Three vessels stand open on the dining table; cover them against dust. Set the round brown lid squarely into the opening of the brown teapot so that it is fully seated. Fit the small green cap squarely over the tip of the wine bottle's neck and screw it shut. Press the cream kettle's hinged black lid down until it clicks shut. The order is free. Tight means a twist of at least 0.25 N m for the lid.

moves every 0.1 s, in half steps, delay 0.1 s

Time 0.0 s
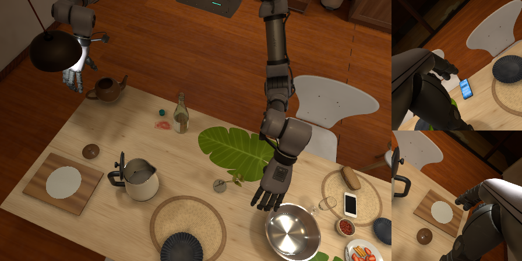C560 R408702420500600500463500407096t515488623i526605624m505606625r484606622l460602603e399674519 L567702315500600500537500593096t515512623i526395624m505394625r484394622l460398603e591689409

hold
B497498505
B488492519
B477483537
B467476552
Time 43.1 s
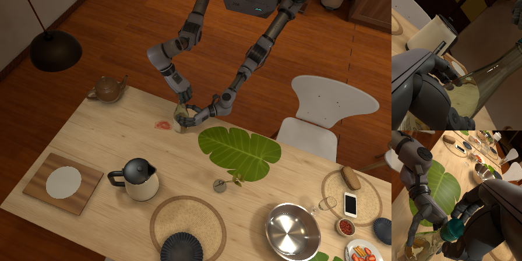C560 R500739434500600500587500450039t515520624i523574625m505574625r487575622l466575610e508718512 L500774433405510530531501595057t516491625i523421625m505417626r486412622l464416609e595743507

R499500502
Rt500501500i500498500m500499500r500497500
R498500499501502498500t500504500i499494500m500495500r501494500l501496500 Lt500460490i499519497r500505500
R498498499501504498500t500508500i499491500m500492500r501491500l501493500
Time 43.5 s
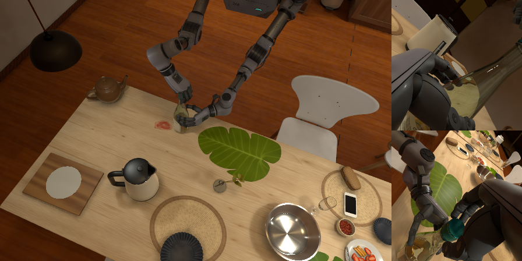C560 R500739434500600500586500449036t515521624i523571626m505572625r487572622l466574610e508718512 L500774433405510530531501595057t516491625i523421625m505417626r486412622l464416609e595743507

Rt500510500i499490500m500490500l502490500
R500500500500502500500i500498499m500496500r500494500
R499500502500502500500t501507498i500494498m500499499
R499502502t502521492i499486495m500496497
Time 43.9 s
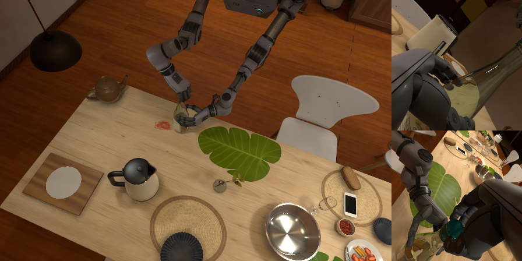C560 R500738434501600500586500448027t515526625i522569626m505568626r488564622l468565610e508718512 L500774433405510530531501595057t515491625i523421625m505417626r486412622l464416609e595743507

R499502502500502500500t504533486i498478493m500490496
R500500500500510500500m500489496
R500500500500544500500t504532487i498476492m500487496r500499500l500498500
R500502500502580501500t505531487r500498500
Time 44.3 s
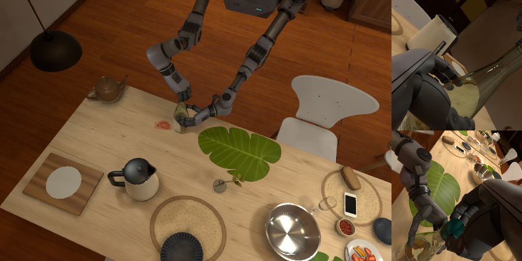C560 R499739434501600500577500436024t514529623i522568626m505569625r488562622l468564610e509723513 L500774433405510530531501595057t516491625i523421625m505417626r486412622l464416609e595743507

R503502502502600501500
R503502502501606503500t506532486
R502502501501606503500
R502502501500604500500
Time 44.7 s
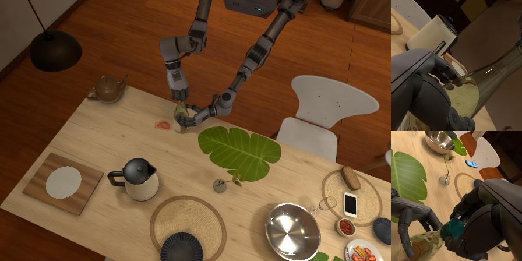C560 R500739435500600500520500402024t515529623i522568626m505568625r488561622l469562610e523736517 L500774433405510530531501595057t515490625i523421625m505417626r485411622l464416609e595743507

R502502501502600501500
R503502499502590501500
R503502499501568503500
R500500500501548503500
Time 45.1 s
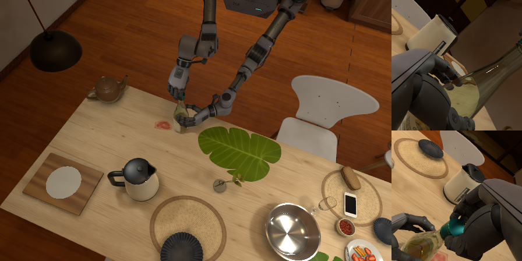C560 R500739434501600500452500412024t514529623i522568626m505568625r488561622l469562610e536737517 L500774433405510530531501595057t515491625i523421625m505417626r486412622l464416609e595743507

R499500502502532501500
R500502500502524501500
R500502500502520501500 L503502499
R500502500502518501500t510533486i498478492m500487495
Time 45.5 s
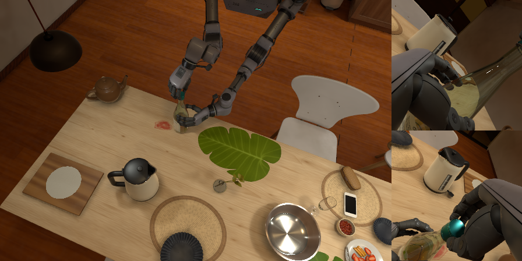C560 R500739434500600500433500425024t511528623i522567626m505568626r488561622l469562610e539735516 L500774434405510531531501595057t515491624i523421625m505417626r485411622l464416609e595743507

R501502503502514501500
R501502503500510500500
R499502502501508498500
R499502502501508498500t512534486
